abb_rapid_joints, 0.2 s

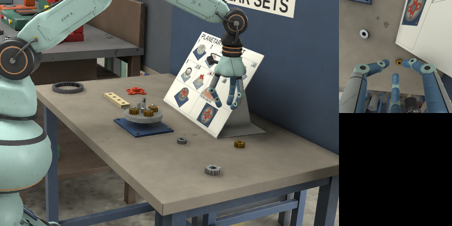R joints 29 37 67 5 67 -9, 523 -286 131, 0 0 -100, 93 -36 0, 33, tips 0 -24 147, 21 12 146, -21 12 146. Torso joints 226. Base. Camera -443 -1565 619, 49 82 -32, 87 -50 5
MoveAbsJ [28.5,37.1,67.3,5.2,67.1,-9.0], vmax, fine, tool0;
g_MoveTo 32.9;
Set_thumb [0.0,-24.3,146.9];
Set_index [21.2,12.3,146.1];
Set_middle [-21.2,12.3,146.1];
Set_torso [225.8];
Set_base [0.0,0.0,0.0];

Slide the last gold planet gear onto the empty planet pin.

MoveAbsJ [30.3,44.8,56.0,5.2,70.4,-16.9], vmax, fine, tool0;
g_MoveTo 33.0;
Set_index [21.2,12.5,146.1];
Set_middle [-21.3,12.5,146.1];
